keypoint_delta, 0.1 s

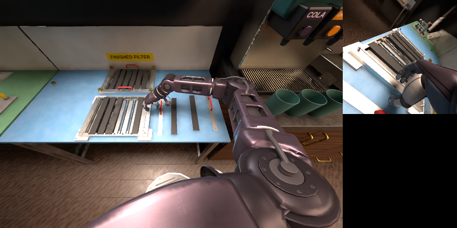R -105 508 376, -1 100 2, -100 -1 0, 36, tips 12 15 105, 20 63 105, 5 64 106, -8 34 55, -18 33 50. Base. Head -20 56. Camera 575, 0 83 56, 100 0 0

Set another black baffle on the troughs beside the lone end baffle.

R556501503497500496506501497t500500500i500500500m500500500r500500500l500500500 B500500500 E501500
